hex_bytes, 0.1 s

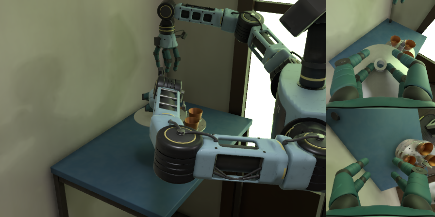R 14 523 1424, 0 100 0, 51 0 -86, 50, tips 19 -33 131, 19 33 131, -19 32 131, -19 -32 131. L -10 542 1119, -10 58 81, 99 0 13, 46, tips 19 31 131, 19 -31 131, -19 -21 132, -19 20 132. Base. Camera 825, 0 45 89, 100 0 0

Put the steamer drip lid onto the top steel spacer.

8008008008008008008E38008008008008008008008008008008008008908B48C37E37FC813950800800800800800800800800800800800800800800800
